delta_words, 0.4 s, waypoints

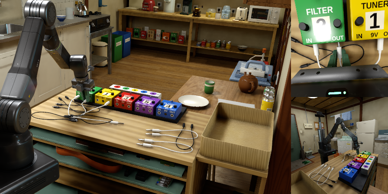R -285 672 1619, 10 97 23, 93 -1 -37, 13. Base. Camera 720, 2 37 93, 100 -5 0

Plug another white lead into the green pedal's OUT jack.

R right 8 down 1 away 20 tipaway 1 close 13
